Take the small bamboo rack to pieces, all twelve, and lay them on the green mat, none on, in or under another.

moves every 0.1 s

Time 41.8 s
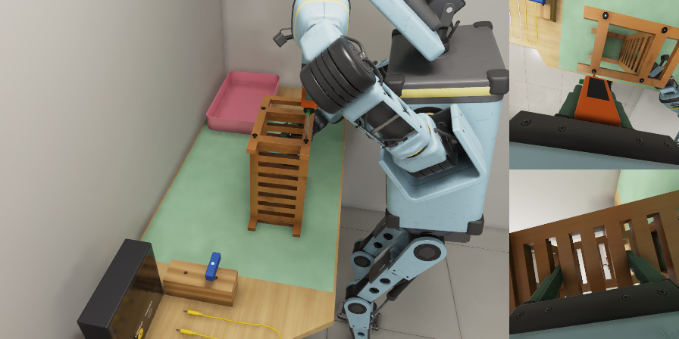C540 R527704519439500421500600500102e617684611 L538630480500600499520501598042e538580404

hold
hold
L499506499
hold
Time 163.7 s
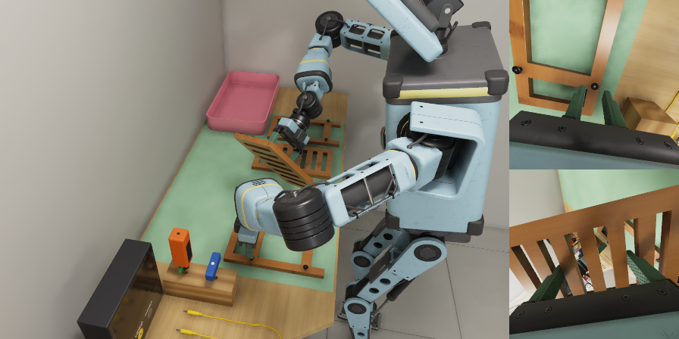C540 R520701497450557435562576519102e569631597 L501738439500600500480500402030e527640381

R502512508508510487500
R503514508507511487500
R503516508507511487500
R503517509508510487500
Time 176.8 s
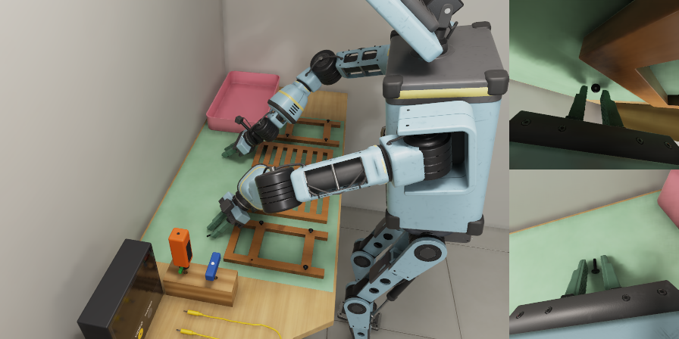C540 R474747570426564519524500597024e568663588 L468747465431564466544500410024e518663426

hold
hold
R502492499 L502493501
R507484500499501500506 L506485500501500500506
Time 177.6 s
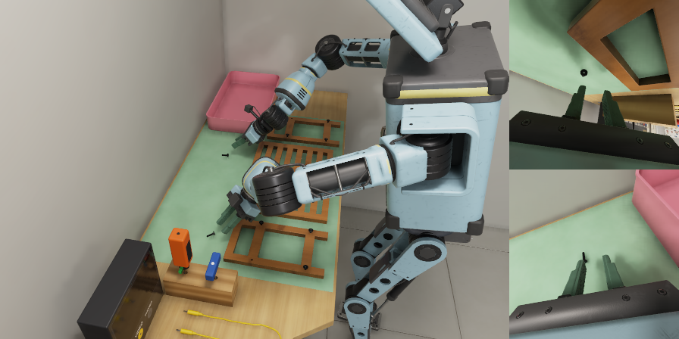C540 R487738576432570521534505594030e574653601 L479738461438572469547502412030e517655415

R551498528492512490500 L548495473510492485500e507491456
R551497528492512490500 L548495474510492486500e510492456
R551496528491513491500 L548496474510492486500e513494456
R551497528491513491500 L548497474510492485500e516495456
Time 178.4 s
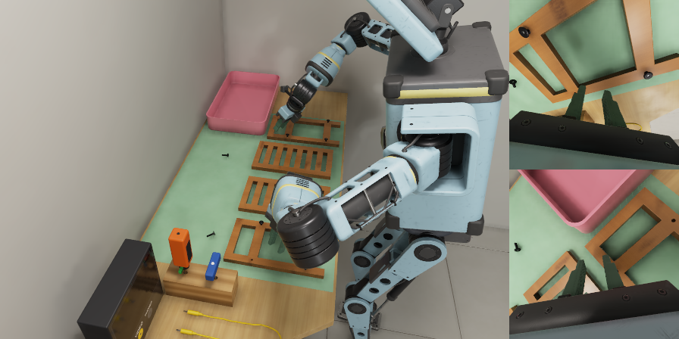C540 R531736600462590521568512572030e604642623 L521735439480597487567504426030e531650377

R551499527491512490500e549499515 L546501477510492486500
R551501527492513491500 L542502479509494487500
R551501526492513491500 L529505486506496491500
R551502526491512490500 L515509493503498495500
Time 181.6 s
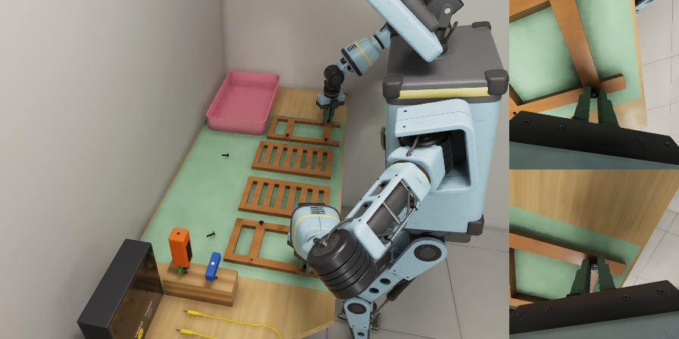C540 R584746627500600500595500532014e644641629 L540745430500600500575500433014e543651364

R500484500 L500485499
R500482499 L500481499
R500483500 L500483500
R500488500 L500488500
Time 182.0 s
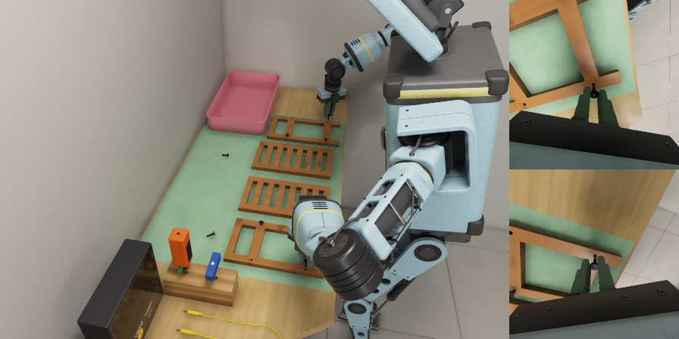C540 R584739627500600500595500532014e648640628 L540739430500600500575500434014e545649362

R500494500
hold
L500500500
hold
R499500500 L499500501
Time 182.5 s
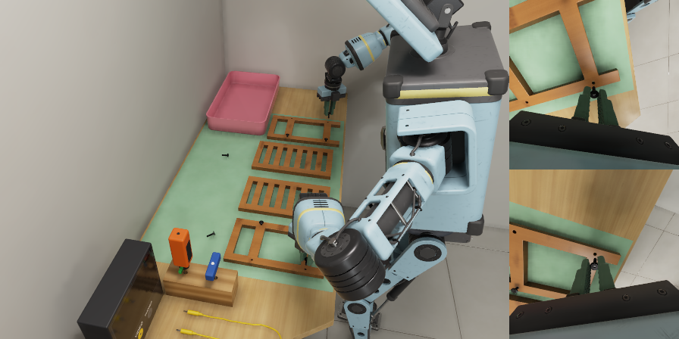C540 R584737627500600500595500532014e649640628 L540737430500600500575500434014e546648361

R493500496501498502500 L493500505499501502500e491499507
R485500490503496503500 L486499510497503505500
R472500482506492506500 L474499517495505508500
R460499476508489508500 L464499525493507511500
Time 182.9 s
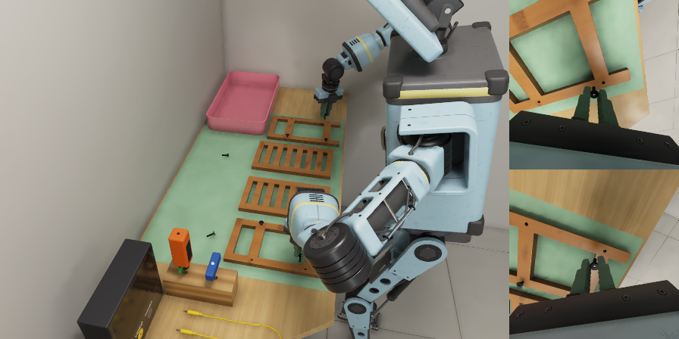C540 R577737623495600505592503538014e645640629 L534736434494600496572502430014e539649367

R454498471509487509500 L459498529491508513500e465506543
R453498470509486510500 L457498531491508514500e467504546
R453498471509486510500 L456499531491508514500e472504546
R452498471509486510500 L457500531491509514500e476505545
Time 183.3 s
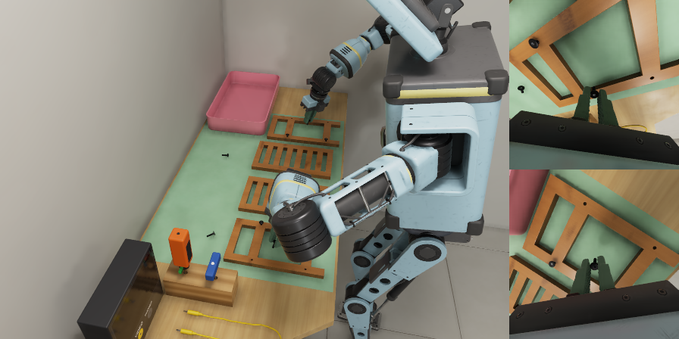C540 R557736610479597515582509557014e629642629 L515736447474595485562505422014e525651386

R450499473509486510500 L457501532492509514500e480505545
R449500475509486510500 L457503532492509514500e484506545
R448501478509487510500 L457504532492508514500e488506545
R447502481509487510500 L458506532492508514500e491507545
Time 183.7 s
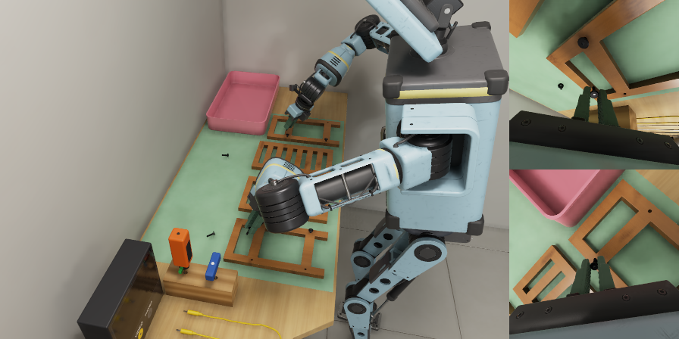C540 R535736599461590522567511574014e610646625 L496737460453585477551505414014e518654406

R446504484509487510500 L458508532491509514500e494509545
R445504486508488509500 L458508532491509513500e497510544
R444505488508488509500 L460507530492508513500e500510542
R444505489508488509500 L465508527493507512500e503511537
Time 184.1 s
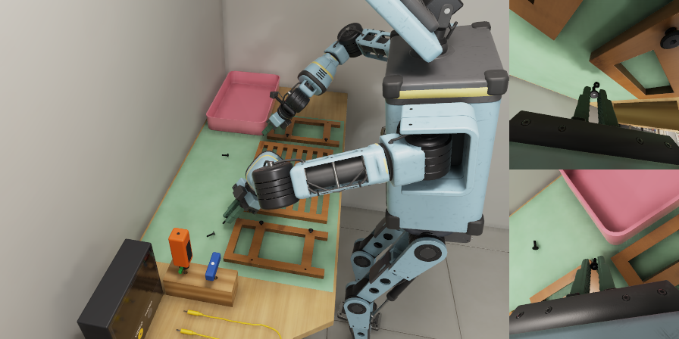C540 R511738592445580523550509586014e594651617 L478740474435571473539502408014e516658425

R445506489508488509500 L476511519496506508500e505511527
R445506489508488509500 L487513510498503504500
R447505490508488509500 L495514504
R452507491508489508500 L500515500500501500500
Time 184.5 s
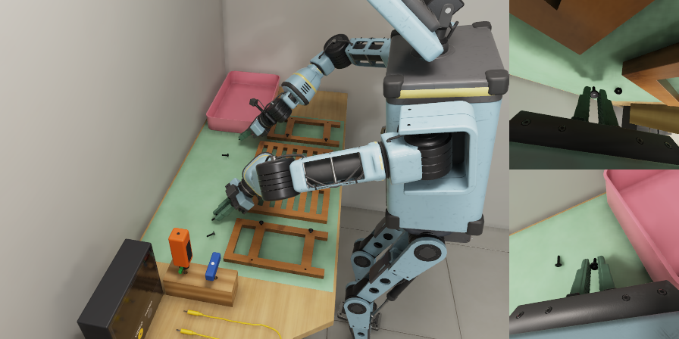C540 R488741587431570521533504594014e581657606 L471745479428564474535500406014e518662434

R464508494506492506500 L500508499
R479511497503495503500
R492513500
R498513501
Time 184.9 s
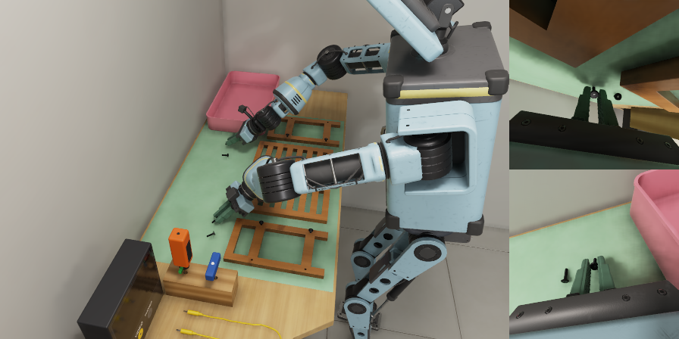C540 R477745585426565519525500597014e575663597 L471747479428564475534501406014e519663434

R500508500
R500503501501500500510 L500501500500500500510
hold
R500500500500500500500
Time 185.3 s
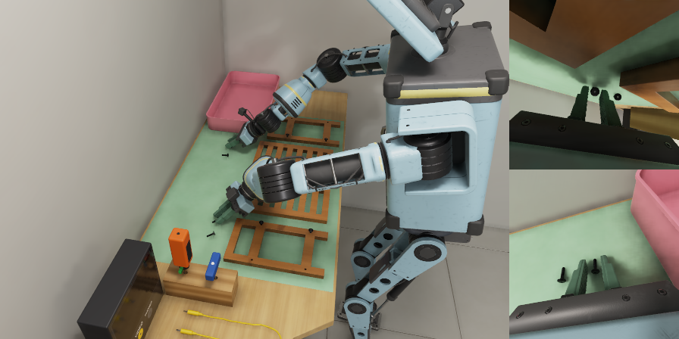C540 R477748585426564519525500597024e575665596 L471747479428564475534501406024e519664434

hold
L500499500
hold
hold
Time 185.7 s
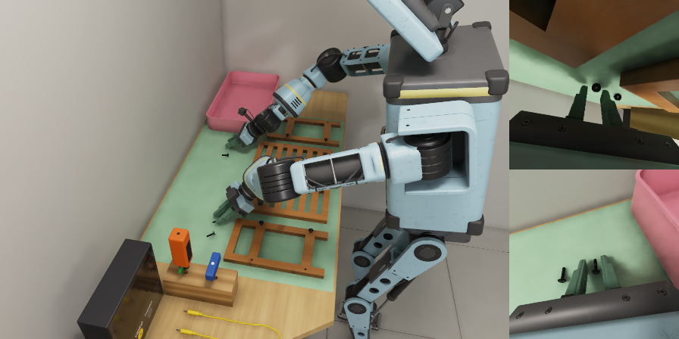C540 R477747585426564519525500597024e575665596 L471747479428564475534501406024e519664434

hold
hold
hold
hold
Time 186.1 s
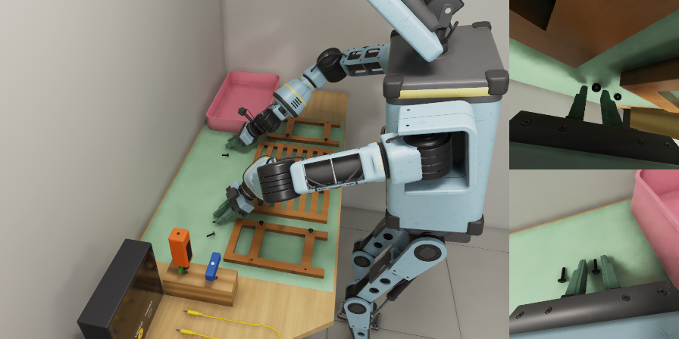C540 R477747585426564519525500597024e575665596 L471747479428564475534501406024e519664434

hold
hold
hold
hold
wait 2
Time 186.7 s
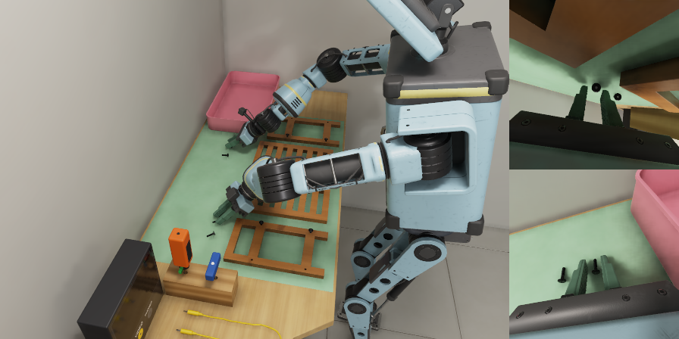C540 R477747585426564519525500597024e575665596 L471747479428564475534501406024e519664434

R502494500 L502492501
R506487499500500500506 L506483501500500499506
R516479500499500496500e505475518 L513478500500503494500
R528479500498500491500e508466523 L521480498500507487500
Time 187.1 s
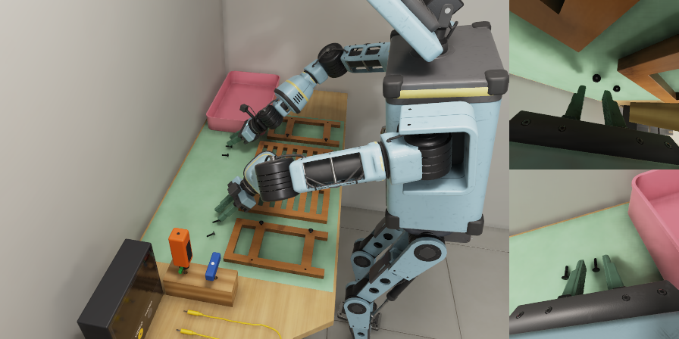C540 R480742585427566518524500597030e577660601 L474741480430567476532499405030e517659431

R539483503497500487500e512463525 L528484495501511480500
R549491504495499482500 L534490493501514475500
R553495506495499480500e519470522 L536493493501516473500
R553495507495499479500e522477520 L537495493501516473500
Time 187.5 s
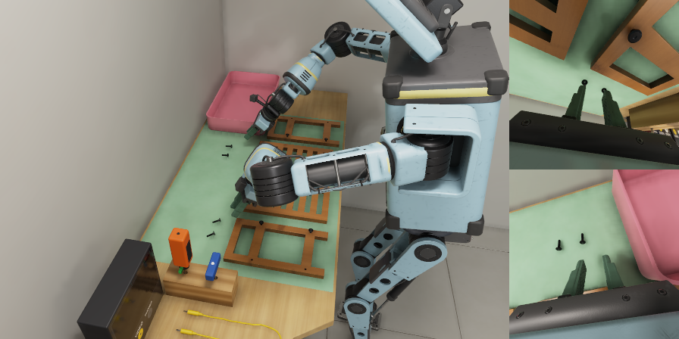C540 R499737587444582514524500597030e583645611 L487736477452587489512494401030e515650417

R553498510495499478500e524484519 L537499492501515473500
R552498513494498478500e524488517 L536501492501515473500
R551500517494498477500e522490514 L532501493502514476500
R549500520494499477500e518491511 L527501495502511480500
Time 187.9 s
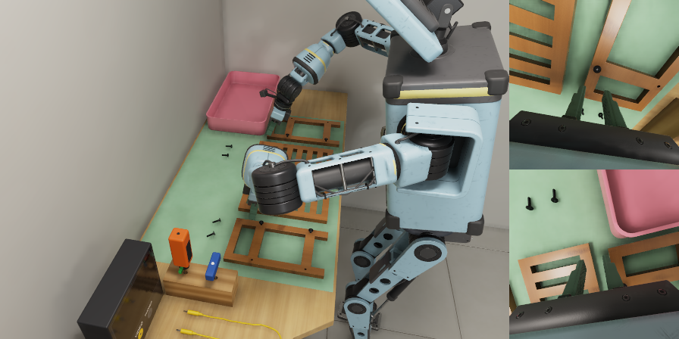C540 R519736591469595507522500598030e593639619 L501735475483598497490496401030e516646408

R544502519495499478500 L519506496501507486500
R536503516495499482500 L509510498500504493500
R522505511497499489500e509507503 L503507499
R512509506499500494500e505511501 L501503500500500499500
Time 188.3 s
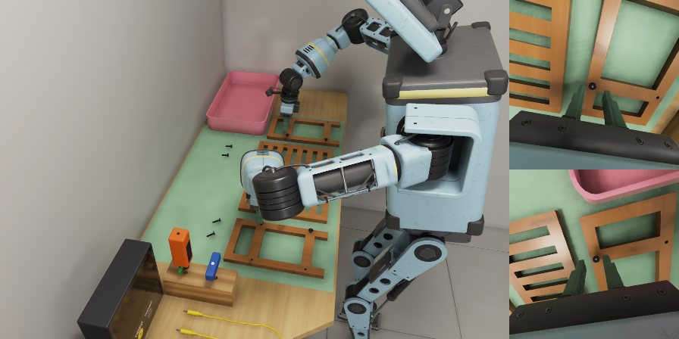C540 R537737599497600500520500598030e599639621 L508738473499600500480500402030e516648407

R505507502
hold
R499499500500500500500
hold
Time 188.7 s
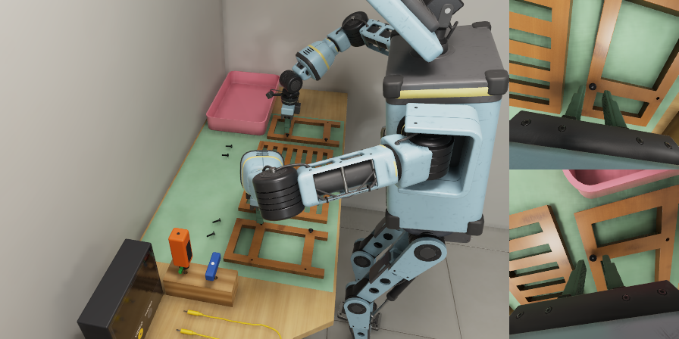C540 R538739600500600500520500598030e599641621 L507738474500600500480500402030e517648407

R500501500
R499505500
R499509499 L500501500
R499512498 L499507501
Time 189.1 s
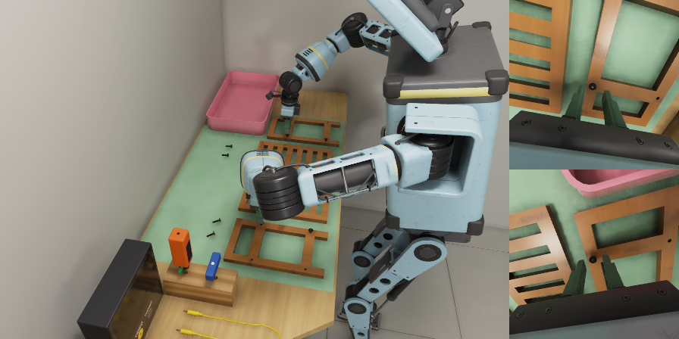C540 R538741600500600500520500598030e598642621 L507738474500600500480500402030e517648407

R499513498 L499513502
R500512499 L500515501
R500510500 L500513501
L500509500
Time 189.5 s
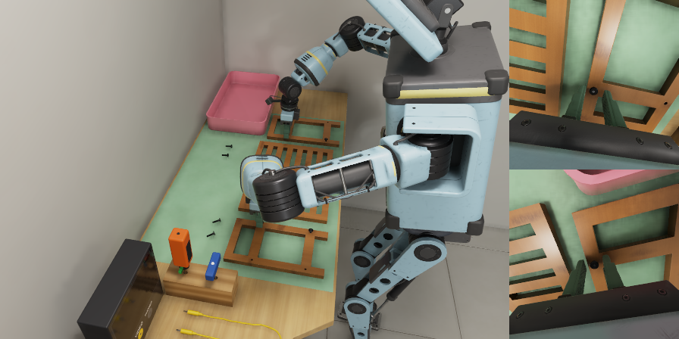C540 R538746599500600500520500598030e597645620 L507744474500600500480500402030e517651408

hold
R500500500
R500500500500500499477 L500499500500500500477
hold
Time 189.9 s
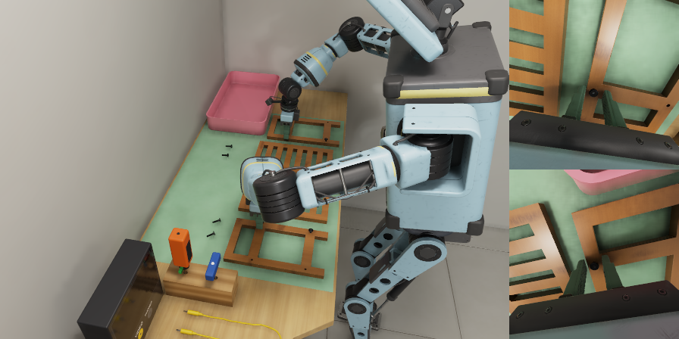C540 R538746599500600500520500598021e596645619 L507745474500600500480500402029e517652409

R500500500
L500500500
hold
R500496500 L500496500
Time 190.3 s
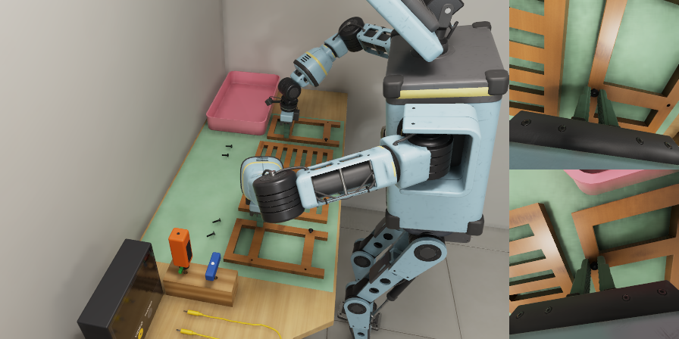C540 R538746599500600500520500598014e596645619 L507745474500600500480500402014e517652409

R500491500 L500491500
R500484500 L500484500e498488498
R500481500 L500481500
R500483501 L500483500
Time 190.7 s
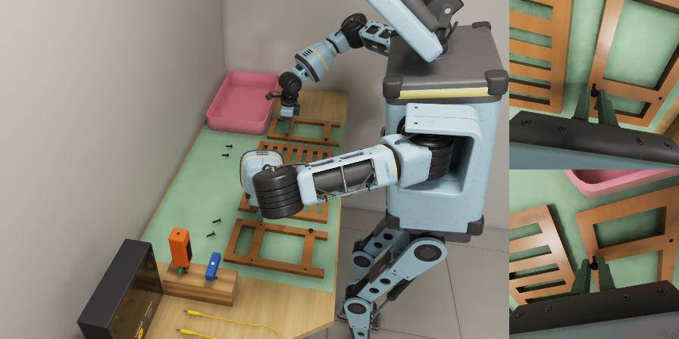C540 R537739599500600500520500598014e598642621 L507738474500600500480500402014e516648407

R500488500 L500489499
R500494500 L500494500
R500498500
hold
hold
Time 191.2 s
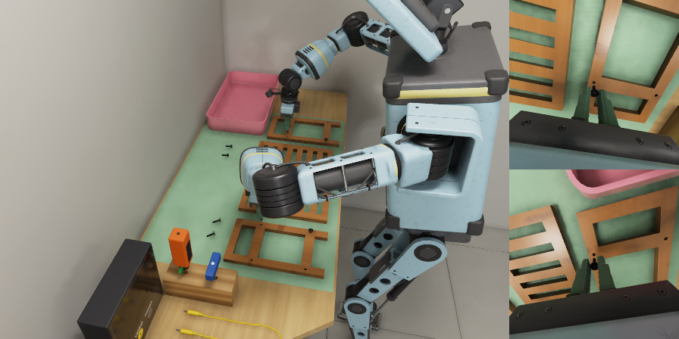C540 R538737599501600500520500598014e599641621 L507736474500600500480500402014e516646407

R495500497500500503500 L496500502500499503500
R488499492501500506500 L492499505500497506500
R477499486503500511500e491498496 L485499510499494511500
R467498480504500516500e487499494 L477499514499491517500
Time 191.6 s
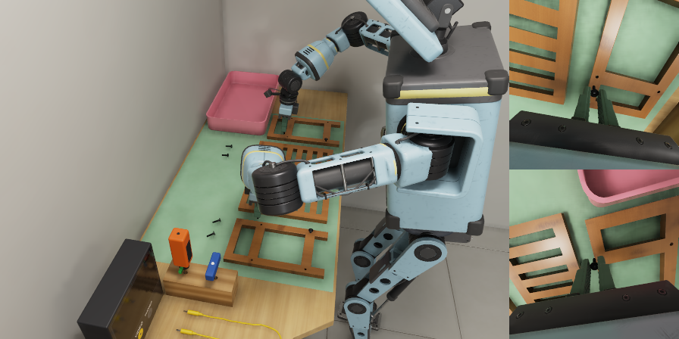C540 R534737597494600501520500598014e597641621 L505735476494600500484499401014e516646409

R459498475505500520500e485504492 L472499517499490521500
R456499472505500523500e483510489 L470498518499489522500
R454501470505500524500 L470501519500488523500
R453504470505499524500 L470505519500488523500
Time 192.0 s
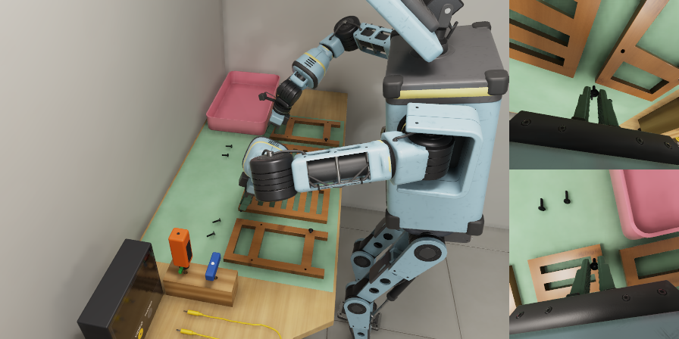C540 R514736584461592509520500598014e590644616 L491735484461592493503494400014e514648421

R454508470505499524500 L471509518499488523500
R455509471504500523500 L471510518499488523500
R461510474504500521500 L474511517500489522500e508521540
R468510479504500518500 L477512515500491519500
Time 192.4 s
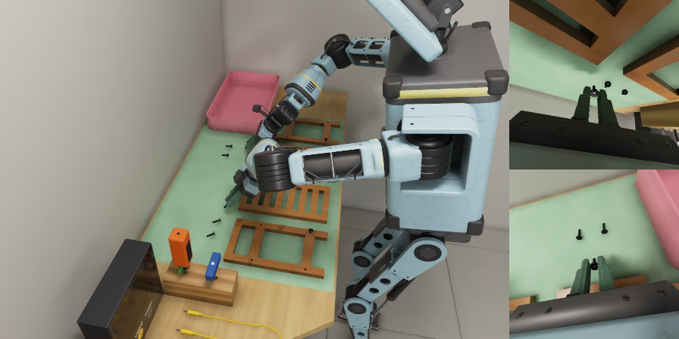C540 R497740573436576512520500598014e582658607 L480739490438577484521496402014e517656437

R478511486503500513500 L484513510500494513500
R487513493502501507500 L491513506500496508500
R495514498501501503500 L496514502
R499513499500500501500 L500514500499500501500
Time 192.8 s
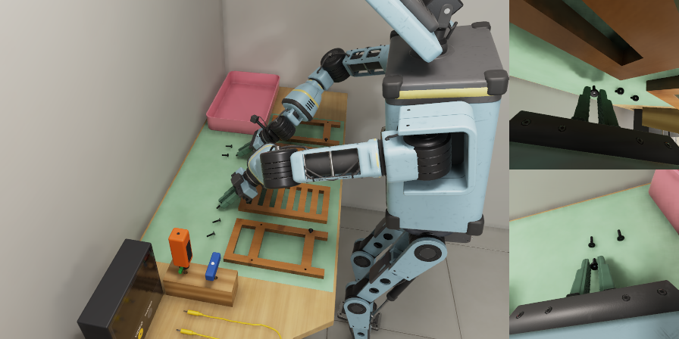C540 R489745567425564515520500598014e580668600 L474744494427565478529500404014e520663446

L500509499
R500502501500500500510 L501504500500500500510
R500501501
R500501500
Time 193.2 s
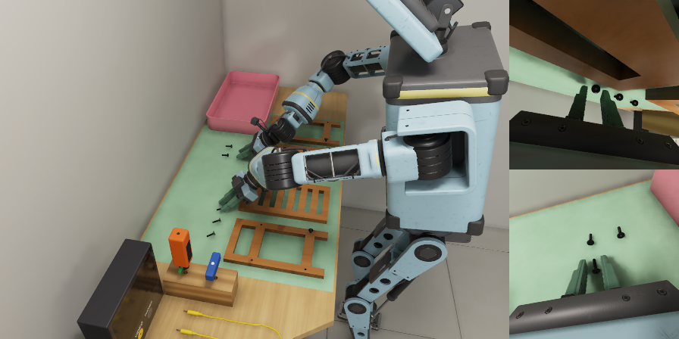C540 R489747567425564515520500598024e580669600 L474747494427564477529500404024e521665446

hold
hold
hold
hold
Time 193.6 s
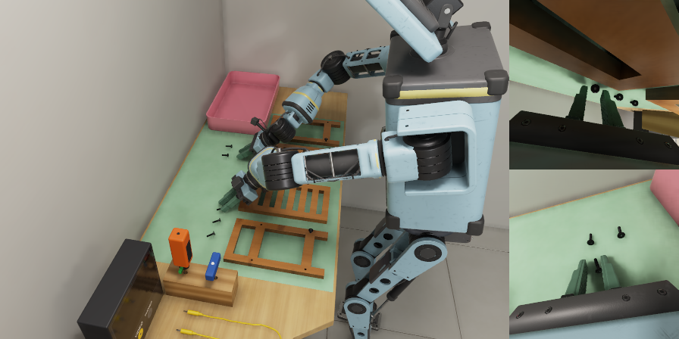C540 R489747567425564515520500598024e580669600 L474747494427564477529500404024e521665446

hold
hold
hold
hold
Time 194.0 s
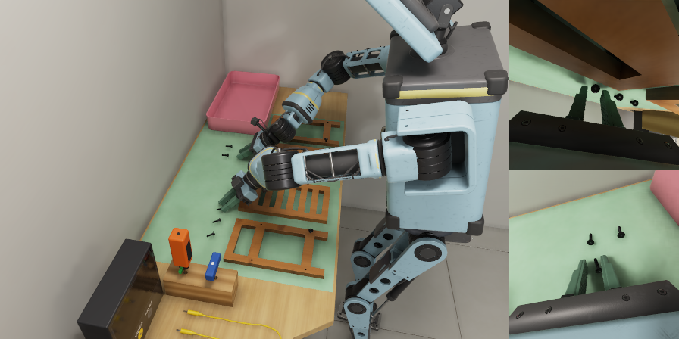C540 R489747567425564515520500598024e580669600 L474747494427564477529500404024e521665446

hold
hold
hold
hold
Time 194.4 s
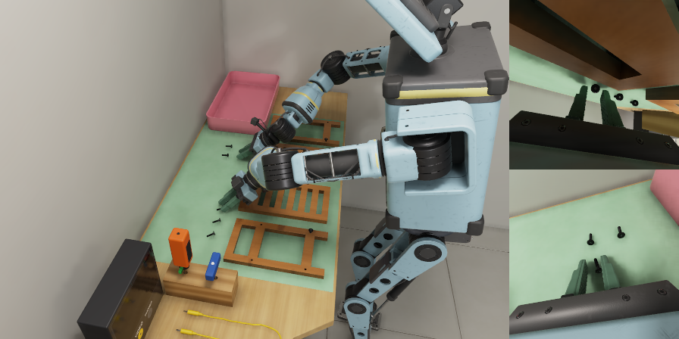C540 R489747567425564515520500598024e580669600 L474747494427564477529500404024e521665446

hold
hold
hold
hold
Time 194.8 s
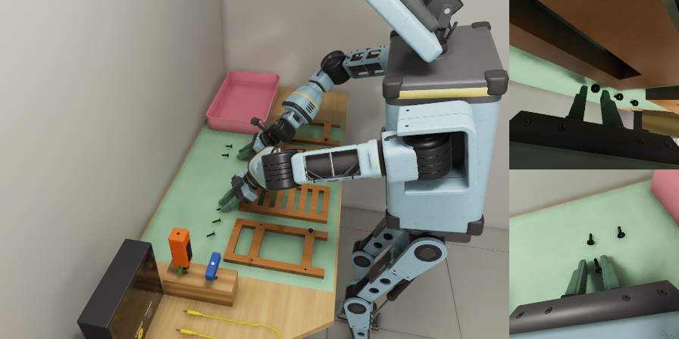C540 R489747567425564515520500598024e580669600 L474747494427564477529500404024e521665446

hold
hold
R502493500 L502492501
R506485500500501499506 L505485500500501499506
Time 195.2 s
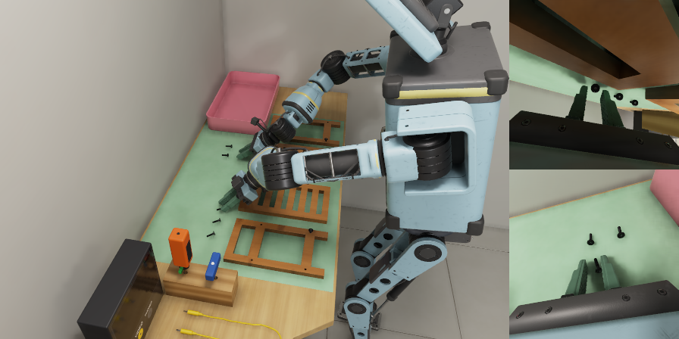C540 R489746567425564515520500598024e580668600 L474746494427564478529500404024e521664446

R517479503498504497500 L515479497499504496500
R530480506495508494500 L527480491498508492500
R541485511492512492500 L537483486497514487500e488474471
R549492514490516489500 L546490481496518483500e490474466
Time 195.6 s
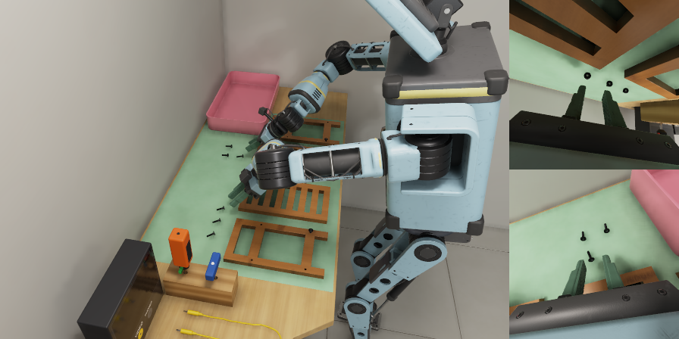C540 R501738570432571519531505595030e586662608 L485738491432572485517495402030e516655437

R552496516489517488500 L550493479495519482500e493478465
R553496516489517488500 L551494478495520481500e495481466
R553496516489518487500 L551495478495520481500e497482469
R554497516489518487500 L552497478495520480500e499485471
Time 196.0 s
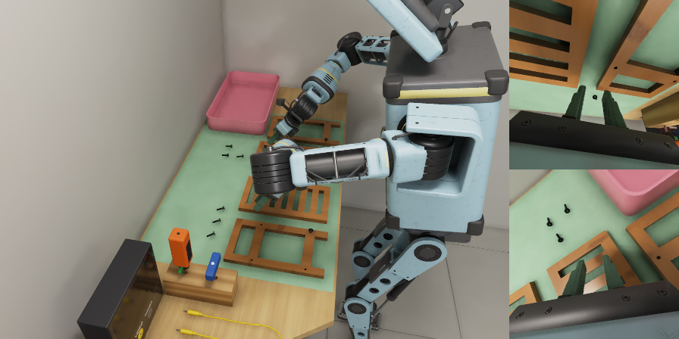C540 R524736577451585521555511583030e598657618 L507735483451587497485488402030e514647422

R554498515489518487500 L552499478495520480500e500487474
R554500515489518487500 L553501477495520480500e501490477
R554501514489518488500 L553501476495520481500e502491480
R554502514489518488500 L552501477496520481500e504499479
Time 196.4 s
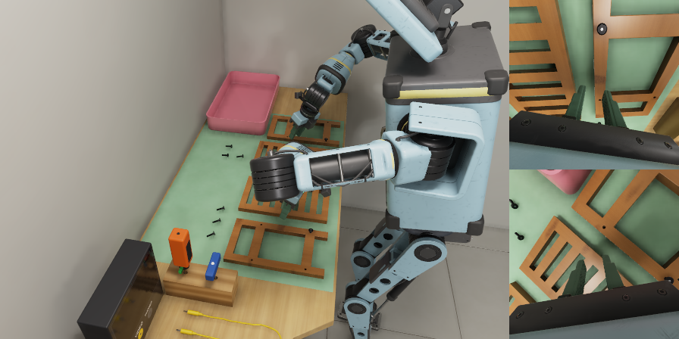C540 R546735583472595517577511563030e612653624 L529734474478597502454491412030e515642412

R554502514488518487500 L546502480496518483500e504507479
R553502513489517487500 L538503483497515485500
R548501512490516488500 L524505489498509490500
R541502510491514490500 L512508494499504495500
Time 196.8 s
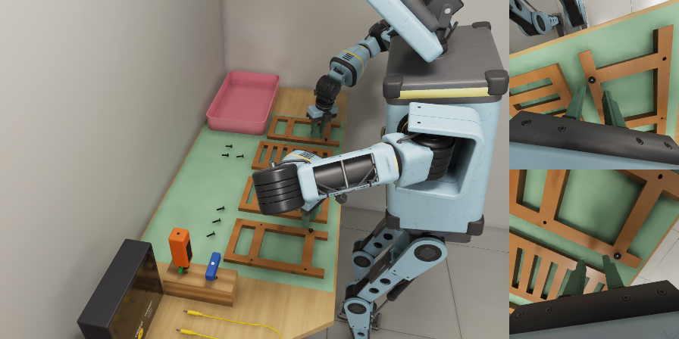C540 R569736589493600505591504540030e629649628 L545736467499600501435500424030e516644406

R527506507494509493500 L505507498
R514509504497504497500
R505507502
L499500500
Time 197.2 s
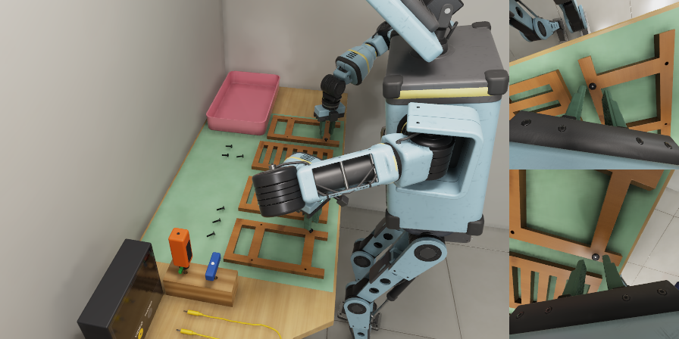C540 R577739591499600500595501532030e635648629 L547738466500600500434500425030e516646406

R500500500500500499500
hold
hold
R500504500 L500504501500501500500
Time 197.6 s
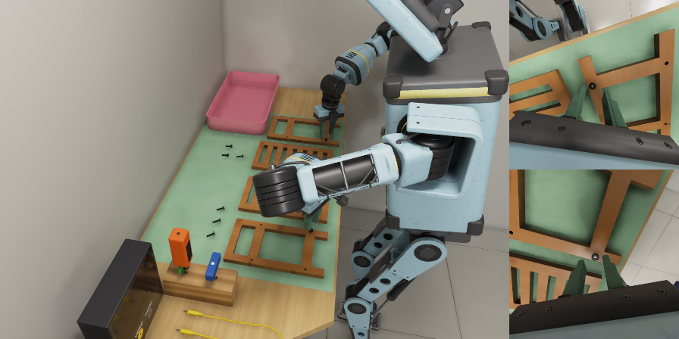C540 R577739591500600500595500532030e634648629 L546738466500600500434500425030e516646406

R500509501 L500509502
R500513501 L500513502
R500513501 L500514502e502514502
R500512500 L500513501e503516498
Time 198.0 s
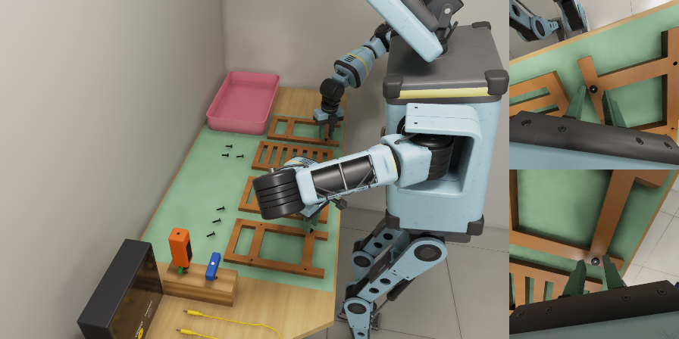C540 R577743592500600500595500532030e633650628 L546742467500600500433500425030e517650407

R500509500 L500510501e504514497
R501505500 L500505500e503508498
hold
hold
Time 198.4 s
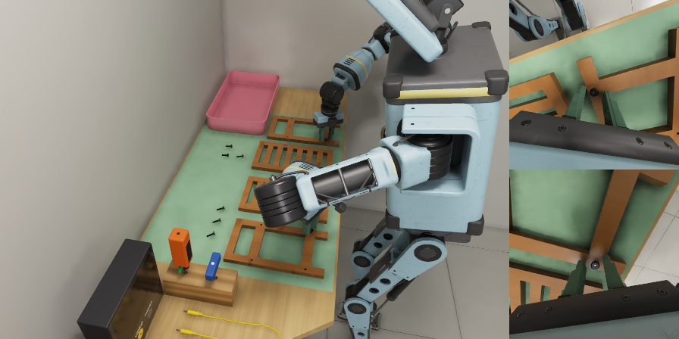C540 R577746592500600500595500532030e632651628 L546745467500600500433500425030e518654406

R499500500501500501477 L500500500500500500477
hold
R500500500500500500500
hold
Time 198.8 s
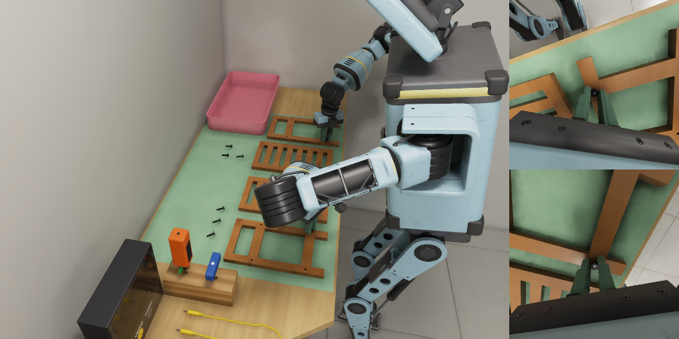C540 R577746592500600500595500532014e632651628 L546745467500600500433500425014e518654406

R500499500 L500499500
R500495500 L500496500
R500490500 L500491500
R500484500 L500485500
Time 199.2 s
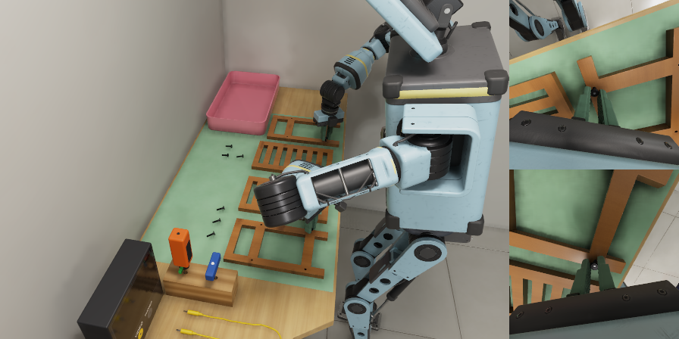C540 R577745592500600500595500532014e633650628 L546744467500600500433500425014e517652406

R501482500 L500481499
R500484500 L500483499
R500488500 L500488500
R500494499
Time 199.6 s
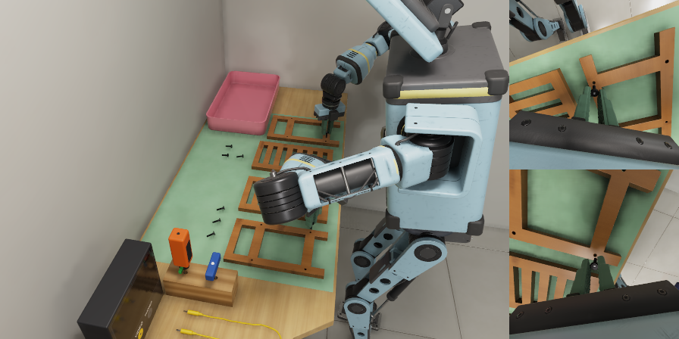C540 R577737592500600500595500532014e635647629 L546736467500600500433500425014e517649404

L500498500
hold
L500500500
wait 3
L500501500
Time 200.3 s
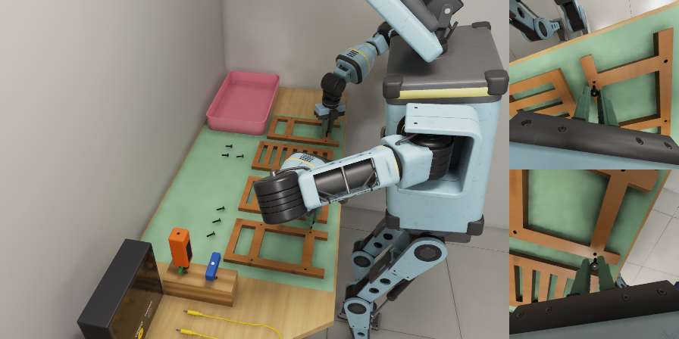C540 R577737592500600500595500532014e635647629 L546736467500600500433500425014e517648404

hold
hold
hold
R494499500501498501500e494498500 L493499505502501502500
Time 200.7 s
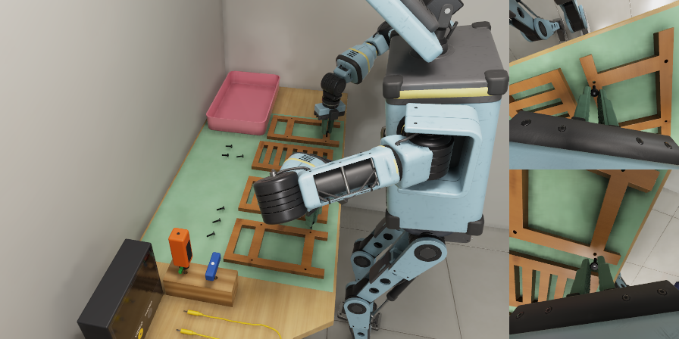C540 R577737592500600500595500532014e635647629 L546736467500600500433500426014e517649404

R485499499503496503500e488499500 L483499510505503504500
R472499498506492506500 L469499519509506506500e500493496
R461499497509488509500 L458499525513508508500e500493494
R450497497511484511500 L452498530515509509500e501495493
